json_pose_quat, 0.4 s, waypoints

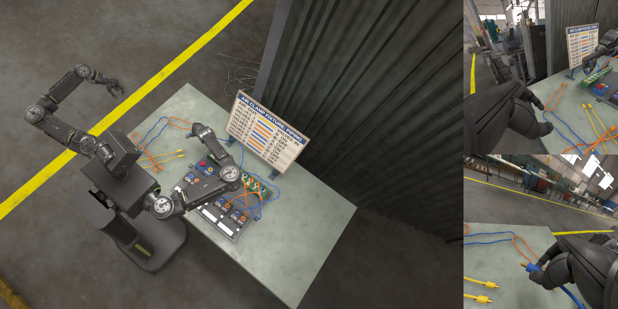R 504 24 197, -18 20 -96, 72 70 1, 2, tips 16 28 104, 13 49 105, 6 37 52, -9 36 47, -19 35 43. L 374 419 317, -15 -55 -82, -97 25 0, 14, tips 12 -21 104, 13 -58 105, 5 -36 62, -9 -34 55, -18 -33 50. Base. Camera -66 -526 1652, 38 19 -90, 62 -78 10
{"right": {"position": [0.504, 0.024, 0.197], "rotation": [0.122, -0.384, -0.913, -0.058], "gripper": 0.002, "thumb": [0.016, 0.028, 0.104], "index": [0.013, 0.049, 0.105], "middle": [0.006, 0.037, 0.052], "ring": [-0.009, 0.036, 0.047], "little": [-0.019, 0.035, 0.043]}, "left": {"position": [0.374, 0.419, 0.317], "rotation": [0.238, 0.583, -0.755, 0.183], "gripper": 0.014, "thumb": [0.012, -0.021, 0.104], "index": [0.013, -0.058, 0.105], "middle": [0.005, -0.036, 0.062], "ring": [-0.009, -0.034, 0.055], "little": [-0.018, -0.033, 0.050]}, "base": [0.000, 0.000, 0.000]}

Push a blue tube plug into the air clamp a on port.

{"right": {"position": [0.482, 0.019, 0.275], "rotation": [0.047, -0.327, -0.944, -0.020], "gripper": 0.000, "thumb": [0.018, 0.056, 0.091], "index": [0.019, 0.023, 0.091], "little": [-0.018, 0.035, 0.042]}, "left": {"position": [0.374, 0.420, 0.317], "index": [0.013, -0.057, 0.105], "middle": [0.005, -0.036, 0.061], "ring": [-0.009, -0.034, 0.054]}}
